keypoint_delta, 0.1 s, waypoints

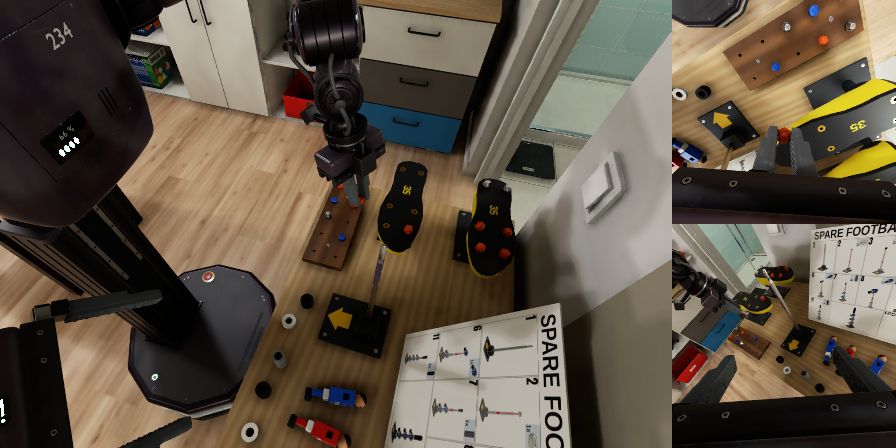R -164 334 85, 68 56 48, 35 32 -88, 110. L 44 478 413, 19 98 -10, 76 -9 64, 14. Base. Camera 669, 0 81 59, 100 0 0

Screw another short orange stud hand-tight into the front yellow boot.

R500501499499499501500499501 L562504467454507520480501512 B500500500
